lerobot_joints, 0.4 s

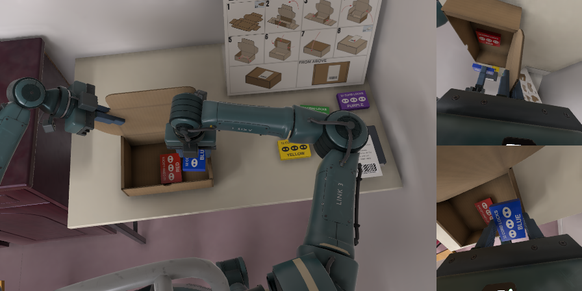R joints 86 36 -83 105 -92 95 -94, 441 -125 901, 0 0 -100, -31 -95 0, 55. L joints 81 24 -73 63 117 -78 114, 561 29 950, -13 -69 -71, 98 -19 0, 3. Torso joints 328. Base. Camera 116 -96 1709, 37 -10 -92, -30 -95 -1
{"right_j1.pos": 85.7, "right_j2.pos": 36.1, "right_j3.pos": -83.5, "right_j4.pos": 104.5, "right_j5.pos": -92.3, "right_j6.pos": 94.8, "right_j7.pos": -93.6, "right_grip.pos": 50, "left_j1.pos": 80.8, "left_j2.pos": 23.7, "left_j3.pos": -72.9, "left_j4.pos": 62.8, "left_j5.pos": 116.6, "left_j6.pos": -77.8, "left_j7.pos": 114.4, "left_grip.pos": 2, "t1.pos": 327.7, "forward.pos": 0.0, "left.pos": 0.0, "turn_left.pos": 0.0}

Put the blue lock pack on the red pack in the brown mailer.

{"right_j1.pos": 81.0, "right_j2.pos": 23.1, "right_j3.pos": -87.1, "right_j4.pos": 93.0, "right_j5.pos": -97.9, "right_j6.pos": 89.2, "right_j7.pos": -99.7, "right_grip.pos": 46, "left_j1.pos": 80.4, "left_j2.pos": 23.6, "left_j3.pos": -73.0, "left_j4.pos": 62.5, "left_j5.pos": 116.5, "left_j6.pos": -77.6, "left_j7.pos": 114.1, "left_grip.pos": 0, "t1.pos": 327.3, "forward.pos": -0.2, "left.pos": 0.1, "turn_left.pos": 0.0}
